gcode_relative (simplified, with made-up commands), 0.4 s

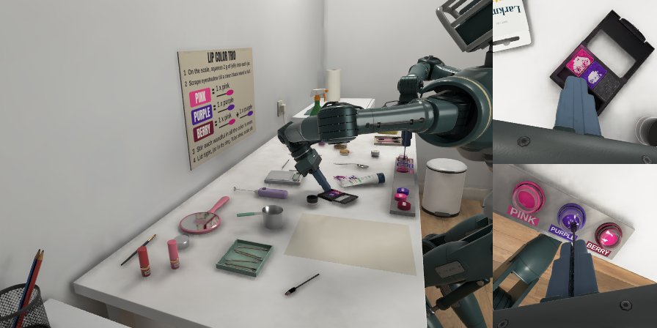R 265 -47 99, -3 -4 -100, 91 -42 0, 2. L 336 332 24, -50 -27 -82, -47 88 0, 0. Base. Camera -275 1166 458, 73 -60 -32, -65 -76 -5

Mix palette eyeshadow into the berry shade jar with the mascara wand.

T1 G91 G1 X-2.3 Y12.1 Z-0.4 A0.0 B0.0 C0.0 S0.0
